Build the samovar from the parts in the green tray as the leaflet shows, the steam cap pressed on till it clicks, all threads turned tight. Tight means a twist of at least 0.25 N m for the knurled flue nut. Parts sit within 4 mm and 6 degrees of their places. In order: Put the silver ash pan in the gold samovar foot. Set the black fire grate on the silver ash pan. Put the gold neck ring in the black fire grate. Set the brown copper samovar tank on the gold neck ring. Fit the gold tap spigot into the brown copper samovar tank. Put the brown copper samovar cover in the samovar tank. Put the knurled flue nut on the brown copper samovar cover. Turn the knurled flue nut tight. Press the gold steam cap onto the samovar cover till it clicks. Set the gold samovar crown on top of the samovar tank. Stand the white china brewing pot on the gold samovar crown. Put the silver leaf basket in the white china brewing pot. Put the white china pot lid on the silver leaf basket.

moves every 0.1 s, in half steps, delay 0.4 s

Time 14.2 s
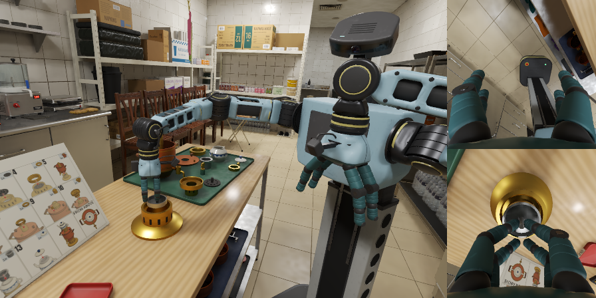C518 R444599421500600500531500405004t519490631i519511631m481512631r481489631e495532478 L555556350500600500450500586112t519566631i519434631m481434631r481566631e621515313

Rm500507501r500493501
hold
hold
Rm500503499r500497499
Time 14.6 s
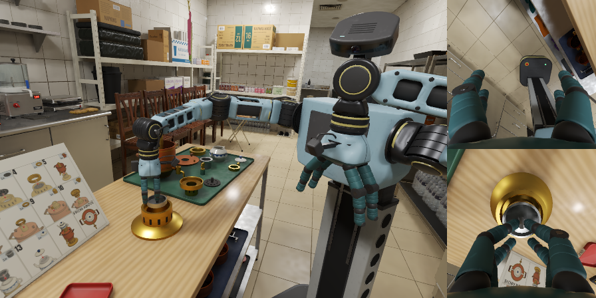C518 R444599421500600500531500405004t519490631i519511631m481519633r481481633e495532478 L555556350500600500450500586112t519566631i519434631m481434631r481566631e621515313

Rm500507501r500493501
Rm500507501r500493501
Rm500507501r500493501
Rm500507500r500493500
Rm500507500r500493500
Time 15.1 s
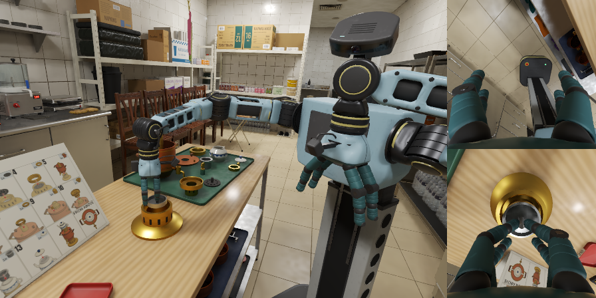C518 R444599421500600500531500405004t519490631i519511631m481526634r481474634e495532478 L555556350500600500450500586112t519566631i519434631m481434631r481566631e621515313

Rm500507500r500493500
Rm500507500r500493500
hold
hold
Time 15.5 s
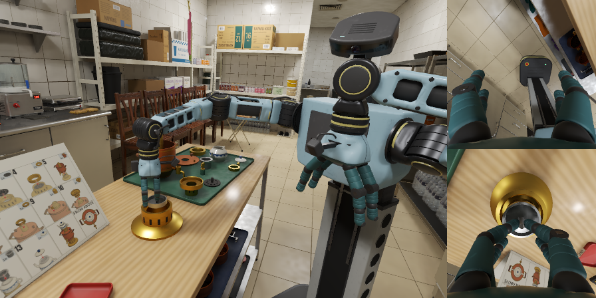C518 R444599421500600500531500405004t519490631i519511631m481534635r481467635e495532478 L555556350500600500450500586112t519566631i519434631m481434631r481566631e621515313

Rm500503499r500497499
Rm500507499r500493499
Rm500507499r500493499
Rm500507499r500493499
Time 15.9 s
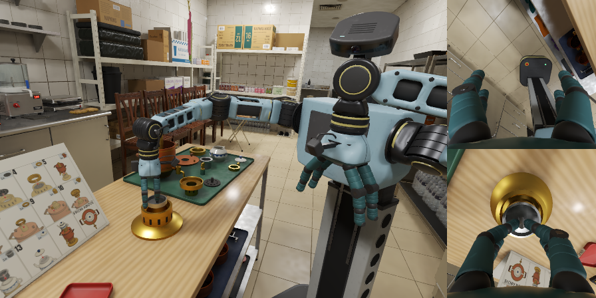C518 R444599421500600500531500405004t519490631i519511631m481542635r481459635e495532478 L555556350500600500450500586112t519566631i519434631m481434631r481566631e621515313

Rm500507499r500493499
Rm500507499r500493499
Rr500494499
Rm500505499r500495499
hold
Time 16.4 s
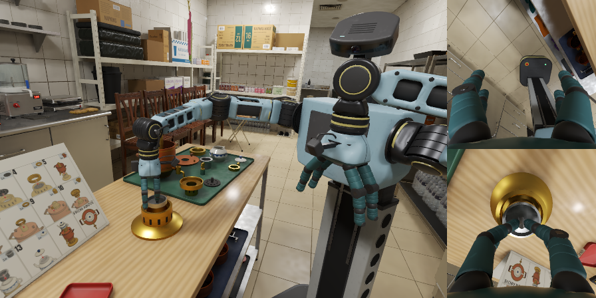C518 R444599421500600500531500405004t519490631i519511631m481549634r481452634e495532478 L555556350500600500450500586112t519566631i519434631m481434631r481566631e621515313

hold
R502508500
R502518502500500498500
R502530502
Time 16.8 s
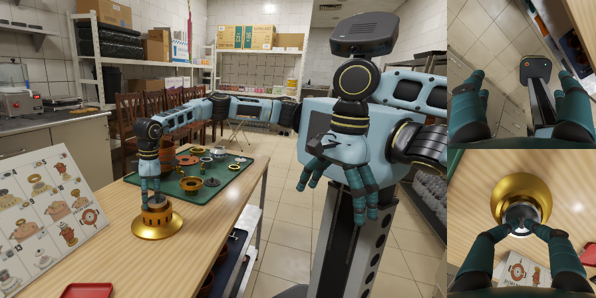C518 R444599421500600500531500405004t519490631i519511631m481556633r481444633e495532478 L555556350500600500450500586112t519566631i519434631m481434631r481566631e621515313

R502538502
R502546502
R502550500
R502546500
R504540503
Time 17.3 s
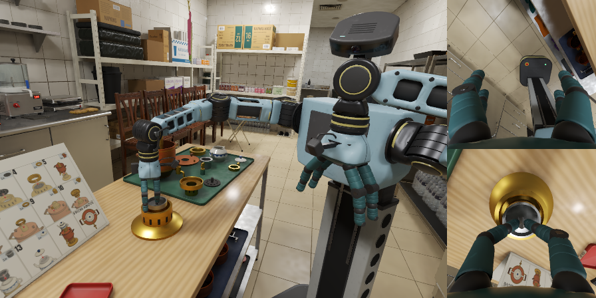C518 R444601421501600500531500405004t519490631i519511631m481557632r481443633e495533478 L555556350500600500450500586112t519566631i519434631m481434631r481566631e621515313

R504532503
R504524503
R502514502
hold
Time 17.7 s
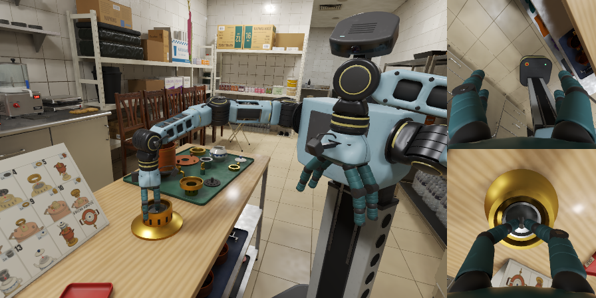C518 R444609421501600500531500405004t519490631i519511631m481557632r481443633e495537476 L555556350500600500450500586112t519566631i519434631m481434631r481566631e621515313

hold
hold
hold
Rt500496499i500503500m500502500r500498500
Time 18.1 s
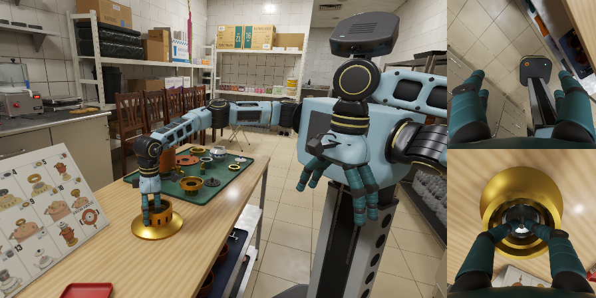C518 R445613422501600500532500405004t519490631i519511631m481557632r481443633e495539476 L555556350500600500450500586112t519566631i519434631m481434631r481566631e621515313

hold
Rm500502500r500498500
Rt500496499i500503500m500502500r500497500
Rt500493501m500502500
Rt500494501i500503500m500503500r500497500
Rt500493501i500503499m500503499r500496499
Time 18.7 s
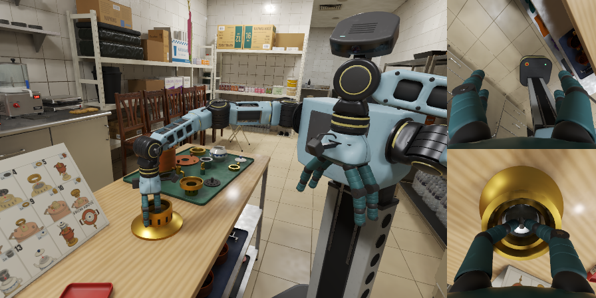C518 R444614422501600500531500405009t519488631i519513631m481559632r481442633e495539475 L555556350500600500450500586112t519566631i519434631m481434631r481566631e621515313

R502500502t500492502i500503500m500503499r500496499
Rt500491502i500504500m500504499r500496499
Rt500491502m500502499
Rm500502499
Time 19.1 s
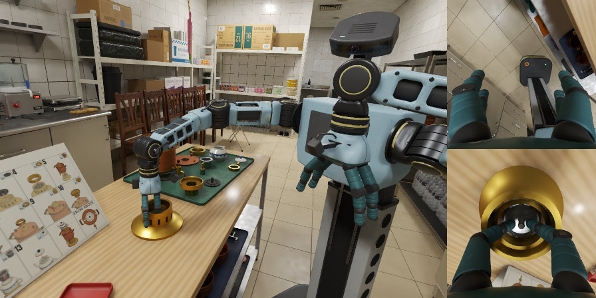C518 R444614421501600500531500405017t519483631i519515631m481561632r481439632e495539475 L555556350500600500450500586112t519566631i519434631m481434631r481566631e621515313

Rt500493501i500506501m500501500
Rt500495501
Rt500496500i500507502
R501500504
R501488504
R501472504
R501450504
R503430507498498502500t500504500i500500499
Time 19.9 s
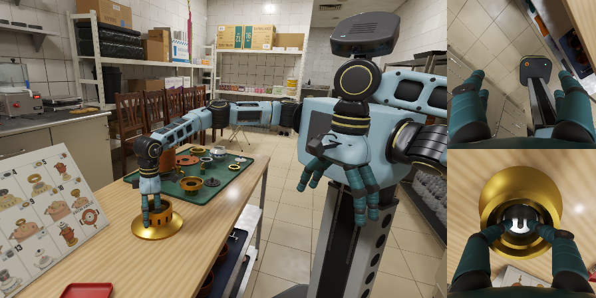C518 R445613421501600500531500405020t519479632i519516630m481566631r481434631e495539475 L555556350500600500450500586112t519566631i519434631m481434631r481566631e621515313

R515420522498490502500e500454540
R528420545497482504500t500504499
R545440576499472504500
R560460600497462504500
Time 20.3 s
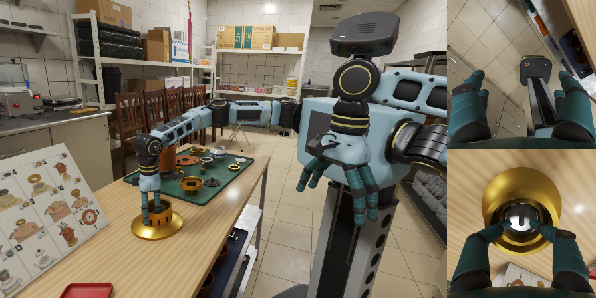C518 R444610422501600500531500405029t519476632i519521632m481566631r481434631e495537476 L555556350500600500450500586112t519566631i519434631m481434631r481566631e620515313

R570480616497456506500
R573492622495454505500
R574500624495452503500
R574504624495452503500
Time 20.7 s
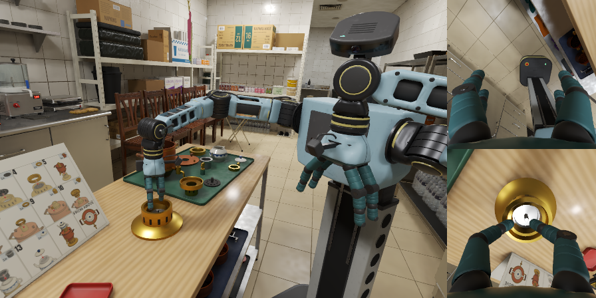C518 R447599427498600499538500408023t519481631i519520631m481566631r481434631e496530486 L555556350500600500450500586112t519566631i519434631m481434631r481566631e621515313

R577506623495452503500
R577506623495452503500
R576506625495452503500
R574506624495452503500
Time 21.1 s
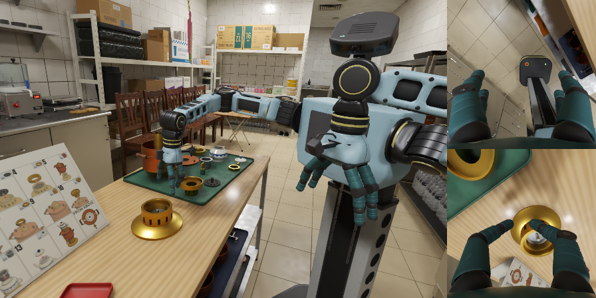C518 R457596444495600496558500419023t519481631i519520631m481566631r481434631e502529510 L555556351500600500450500586112t519566631i519434631m481434631r481566631e621515313

R572508624495452503500
R573512622495454503500e636554579
R571520620495454503500
R570526614494456501500
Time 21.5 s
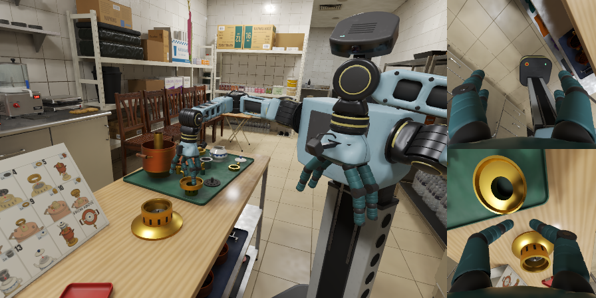C518 R468597463494599492577500436023t519481631i519520631m481566631r481434631e516535530 L555556351500600500450500586112t519566631i519434631m481434631r481566631e621515313

R563530603496460499500
R553528589496466499500
R540522569498474500500e575520511
R531516549498482500500
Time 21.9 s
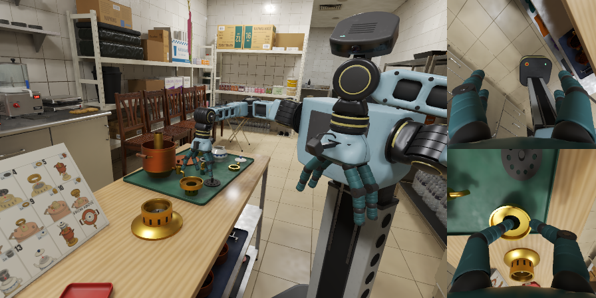C518 R479599482493599487590500457023t519481631i519520631m481566631r481434631e537543543 L555556351500600500450500586112t519566631i519434631m481434631r481566631e620515313

R520510529500488500500
R512506516500494500500
hold
hold
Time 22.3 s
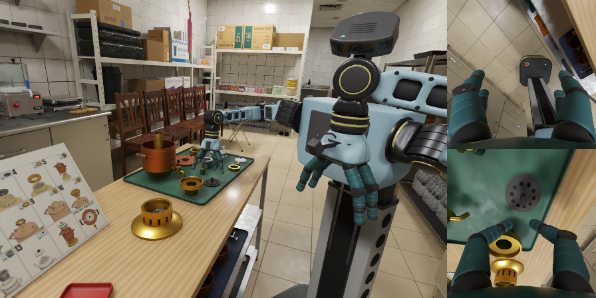C518 R488603496496598483597500475023t519481631i519520631m481566631r481434631e554547548 L555556351500600500450500586112t519566631i519434631m481434631r481566631e620515313

hold
hold
R502504498t500496500i500503500m500488500r500512500
R500512498
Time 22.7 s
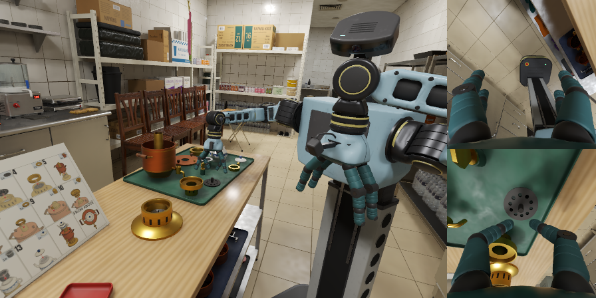C518 R490605500497598482598500480023t519481631i519520631m481566631r481434631e558549548 L555556351500600500450500586112t519566631i519434631m481434631r481566631e620515313

R500518498m500489499r500511499
R500520500m500490499r500510499
R502520500i500501500m500489499r500511499
R502520500m500488500r500512500
R502520500502500502500m500487500r500512500
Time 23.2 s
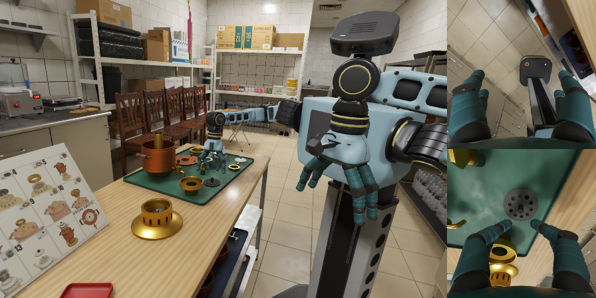C518 R490606500497598483598499480029t519477631i519522631m481556632r481444632e558548548 L555556351500600500450500586112t519566631i519434631m481434631r481566631e620515313

R502520500m500487500r500513500
R502520500m500488500r500512500
R502520498m500488500r500512500
R502520498500500500500m500488500r500512500
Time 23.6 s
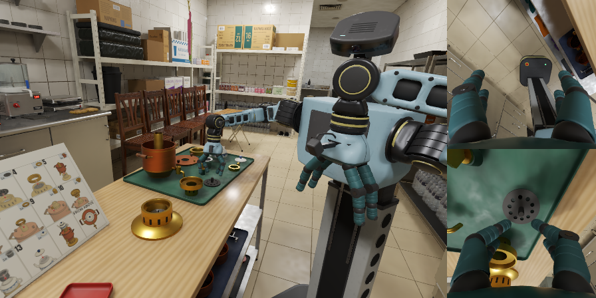C518 R490609500497598482598499480030t519477631i519523631m481544631r481456631e557548548 L555556351500600500450500586112t519566631i519434631m481434631r481566631e620515313

R502520498t500507498i500489497m500490498r500510498
R502520500t500500501i500500501m500496500r500504500e498506500
R502520500t500506499i500491498m500491498r500510498
R502520500t500497501i500505501m500499501r500501501
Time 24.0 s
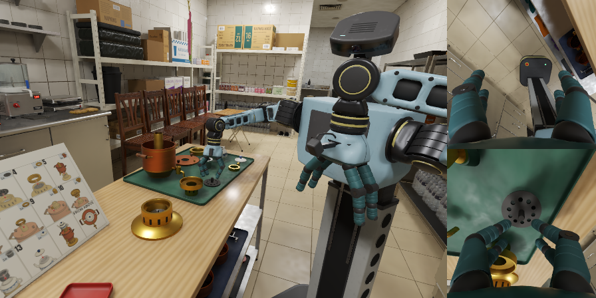C518 R490613500496599483598500480031t519477631i519523631m481530631r481470631e557548548 L555556351500600500450500586112t519566631i519434631m481434631r481566631e620515313

R502518500
R502514500
hold
Rm500501500
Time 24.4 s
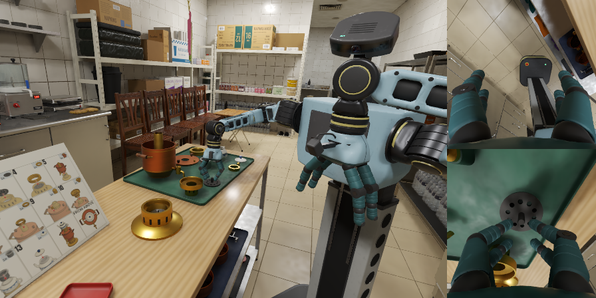C518 R490616500497599483598500480021t519481630i519518630m481521630r481479630e556548548 L555556351500600500450500586112t519566631i519434631m481434631r481566631e620515313

hold
hold
Rt500505500i500495500m500495500r500505500
hold
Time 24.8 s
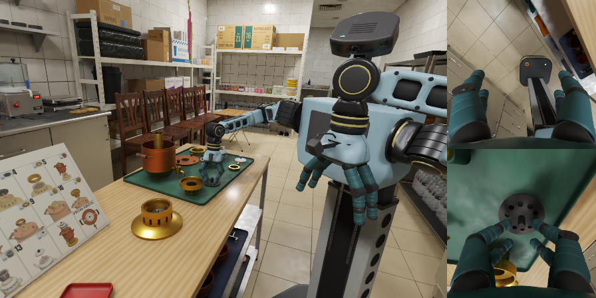C518 R490618500497599483598500480029t519477631i519523631m481522631r481477631e556548548 L555556351500600500450500586112t519566631i519434631m481434631r481566631e620515313

Rt500505500r500505500
Rt500505500i500495500m500495500r500505500
Rt500505500i500495500m500495500r500505500
Rt500505500m500495500r500505500
Rt500505500i500495500m500495500r500505500
Rt500505500i500495500m500495500r500505500
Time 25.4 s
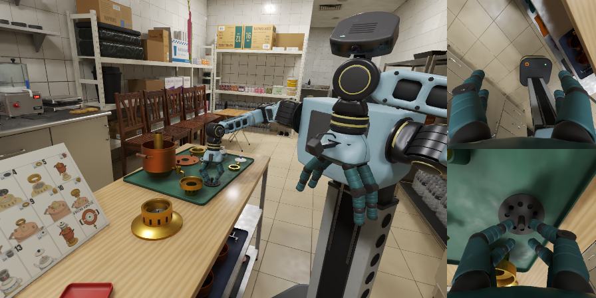C518 R490618500497599483598500480021t519482631i519519631m481519631r481482631e556548548 L555556351500600500450500586112t519566631i519434631m481434631r481566631e620515313

Rt500499500i500495500m500495500r500505500
Rt500499500i500501500m500495500r500505500
Rm500495500r500505500
Rm500495500r500505500
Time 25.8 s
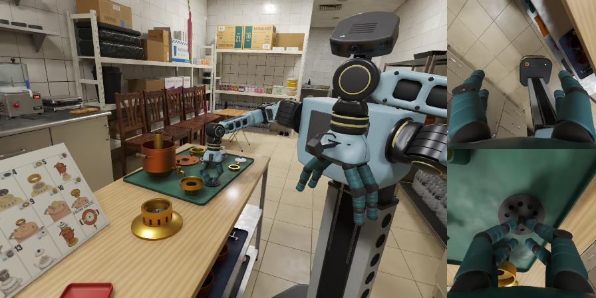C518 R490618500497599483598500480010t519487631i519514631m481513631r481487631e556548548 L555556351500600500450500586112t519566631i519434631m481434631r481566631e620515313

Rt500507497i500489496m500493496r500508496
Rt500513494i500479491m500484491r500516491
Rt500517492i500473487m500478486r500523486
Ri500475487r500521487
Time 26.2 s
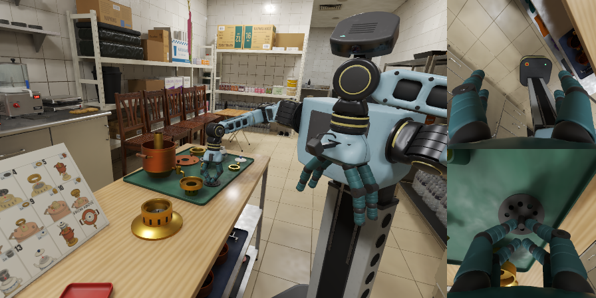C518 R490618500497599483598500480011t519487631i519514631m481508631r481493631e556548548 L555556351500600500450500586112t519566631i519434631m481434631r481566631e620515313

R502490500
R502480500
R501460496
R498438488
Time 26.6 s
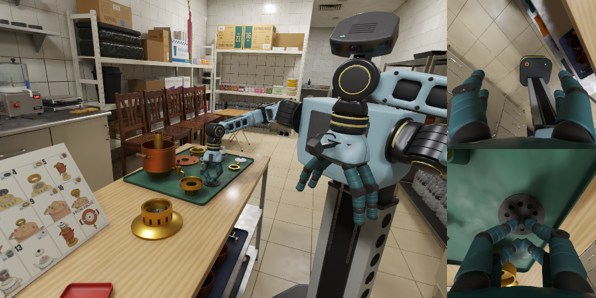C518 R490618500497599483598500480006t519489630i519511631m481505630r481495630e556548548 L555556351500600500450500586112t519566631i519434631m481434631r481566631e620515313

R491412476e484500498
R483390463e466498495
R472392443e441492491
R462412419e410478482
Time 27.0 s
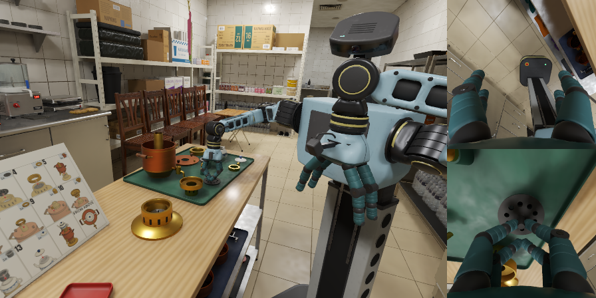C518 R490615500496598483598500480006t519489630i519511631m481505630r481495630e556548548 L555556351500600500450500586112t519566631i519434631m481434631r481566631e620515313

R449440395e383466470
R441464378
R437478369
R435486365
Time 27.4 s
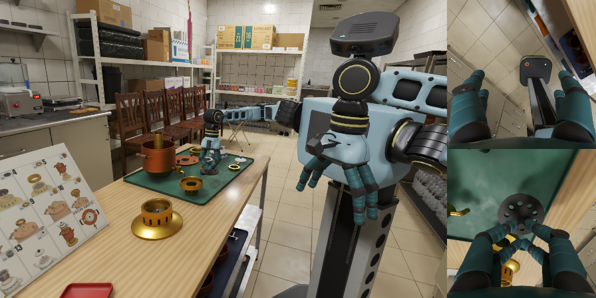C518 R487600494496599483598500480006t519489630i519511631m481505630r481495630e553548547 L555556351500600500450500586112t519566631i519434631m481434631r481566631e620515313

R434488363
R434490361
R434490361
R434490361e403452380
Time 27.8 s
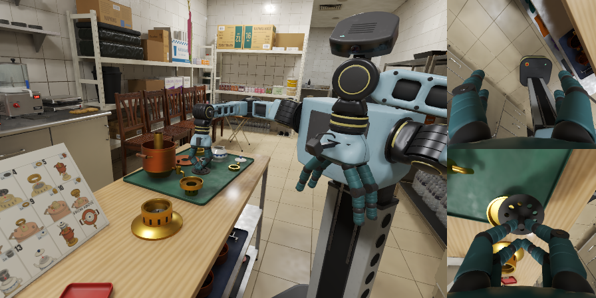C518 R477594476497599484598500480006t519489630i519511631m481505630r481495630e534541542 L555556351500600500450500586112t519566631i519434631m481434631r481566631e620515313

R434490361e412460370
R432490362
R433494365
R435498369
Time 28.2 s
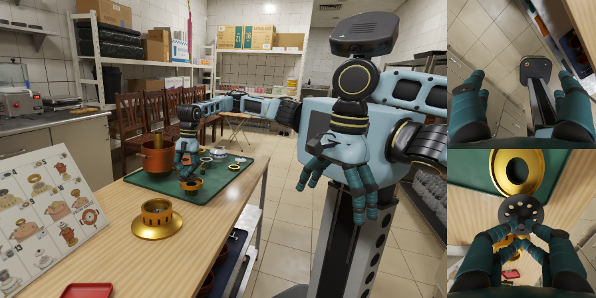C518 R466593455497599484598499480006t519489630i519511631m481505630r481495630e514533528 L555556351500600500450500586112t519566631i519434631m481434631r481566631e620515313

R445512384
R455528406
R471536437
R483536465
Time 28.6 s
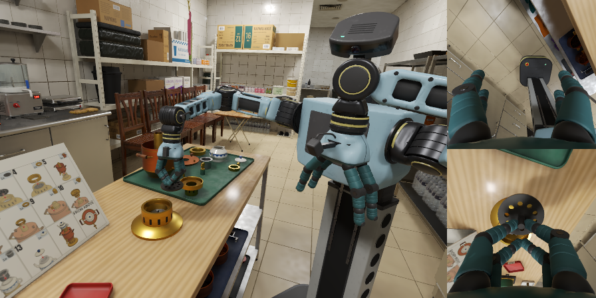C518 R455592434498599484598499481006t519489630i519511631m481505630r481495630e502528508 L555556351500600500450500586112t519566631i519434631m481434631r481566631e620515313

R492526487
R496516497
hold
R502502502
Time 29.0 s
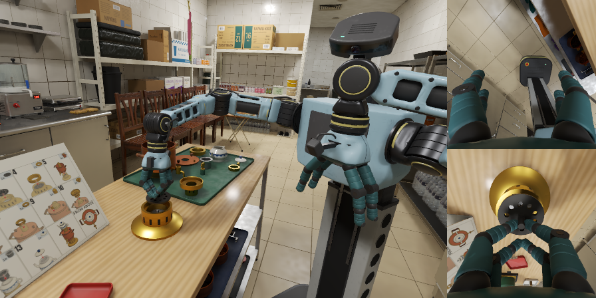C518 R448596419497599484598499480006t519489630i519511631m481505630r481495630e496529490 L555556350500600500450500586112t519566631i519434631m481434631r481566631e621515313

hold
hold
hold
hold
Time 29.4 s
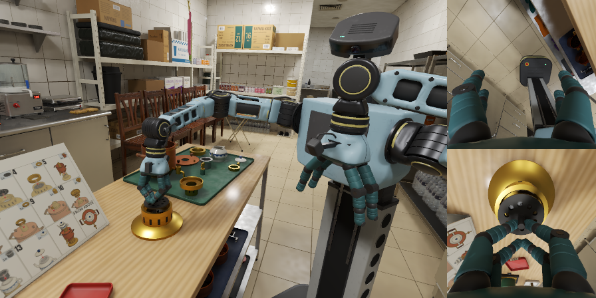C518 R448599418497599483598500480006t519489630i519511631m481505630r481495630e496531488 L555556351500600500450500586112t519566631i519434631m481434631r481566631e621515313

hold
hold
R504496503
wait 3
R502506502
R502516500
R504526501
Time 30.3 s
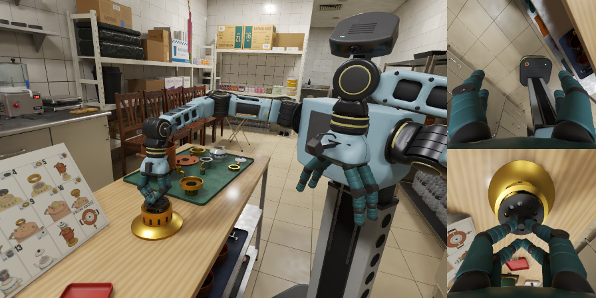C518 R448599419496599483598500480006t519489630i519511631m481505630r481495630e496531488 L555556350500600500450500586112t519566631i519434631m481434631r481566631e621515313

R504528501
R504526503
R502520502
R502512502
hold
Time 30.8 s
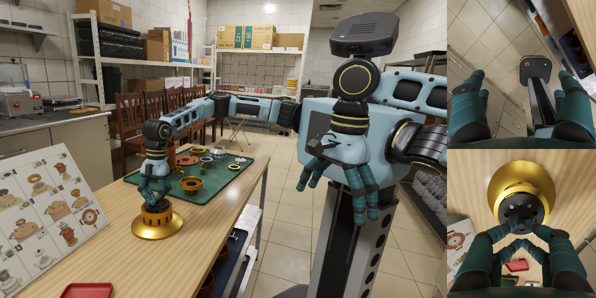C518 R448601419496599483598500480006t519489630i519511631m481505630r481495630e496532488 L555556350500600500450500586112t519566631i519434631m481434631r481566631e621515313

hold
R502502500t500511495i500481491m500484491r500516491
Rt500504499i500493498m500494498r500506498
Rt500499500i500501500m500501500r500499500
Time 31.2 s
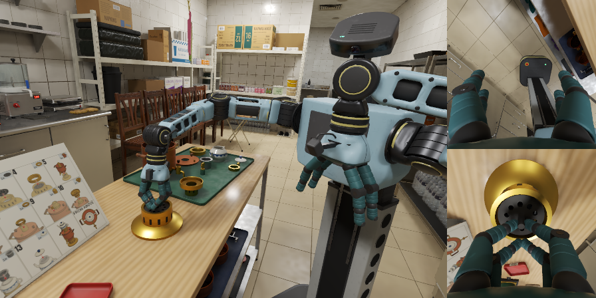C518 R448605419496599483598500480006t519489630i519511631m481505630r481495630e496533487 L555556351500600500450500586112t519566631i519434631m481434631r481566631e621515313

Rt500497500i500503500m500503500r500497500
Rt500495500i500505500m500505500r500495500
Rt500488500i500512500m500514500r500485500
Rt500490500i500510500
Rt500495500i500506500m500510500
Rm500505500r500495500
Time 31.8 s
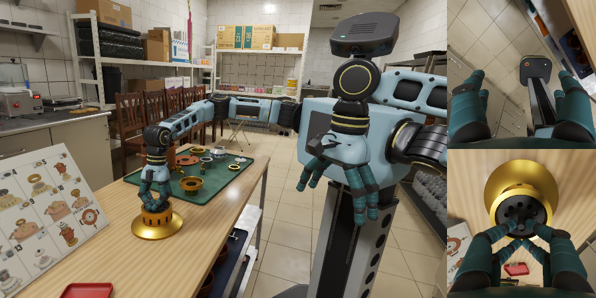C518 R448605419496599483598500480011t519486631i519513631m481508631r481493631e496534487 L555556350500600500450500586112t519566631i519434631m481434631r481566631e620515313

hold
hold
R502490500r500499500
R502482500m500501500
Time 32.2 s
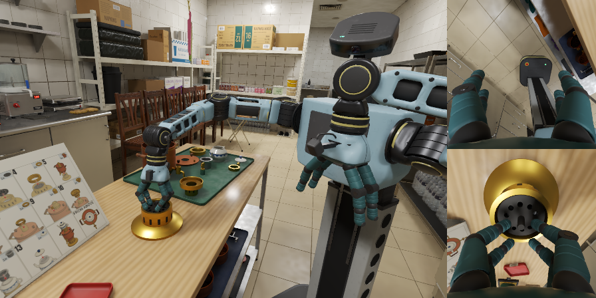C518 R448605419496599483598500480030t519477631i519522631m481520631r481479631e496534487 L555556351500600500450500586112t519566631i519434631m481434631r481566631e621515313

R502468502
R503458507
R510448526
R518442553502500498500
R527452589
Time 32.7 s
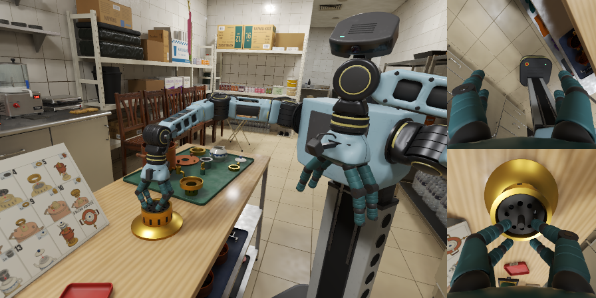C518 R448604419496599483598500480029t519477631i519522631m481522631r481478631e496533487 L555556350500600500450500586112t519566631i519434631m481434631r481566631e621515313

R535468617e529482605
R543484634504500499500
R545492642
R547498645505500497500
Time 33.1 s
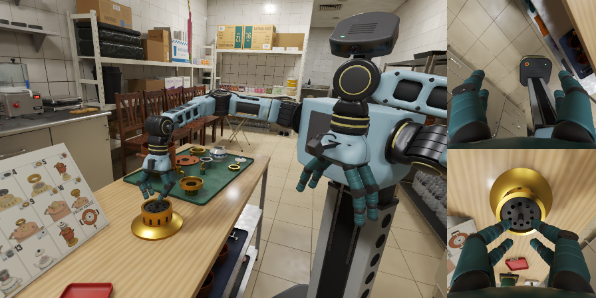C518 R449596423496599484598501480029t519477631i519522631m481523631r481477631e496530491 L555556350500600500450500586112t519566631i519434631m481434631r481566631e621515313

R545500644505500497500
R545500644505500497500
R545500642507500497500
R547500643
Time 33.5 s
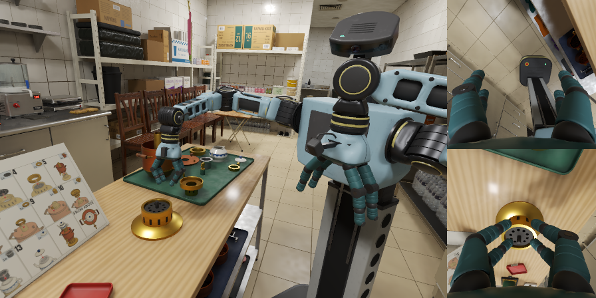C518 R455593443496599485598501480029t519477631i519522631m481523631r481477631e502528509 L555556351500600500450500586112t519566631i519434631m481434631r481566631e621515313

R547500645507500497500
R547500645
R545500644507500497500
R545500644
